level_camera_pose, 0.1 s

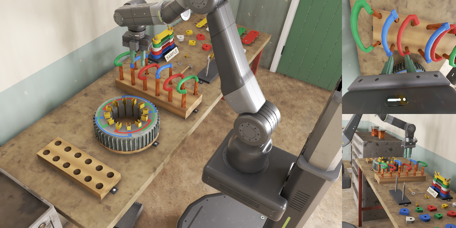R -105 715 1104, 0 100 0, 96 0 -29, 32. Base. Camera 891, 3 67 74, 100 -5 0
R474679526500600500596500471032 B500500500

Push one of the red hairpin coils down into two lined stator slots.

R478679536500600500587500451032
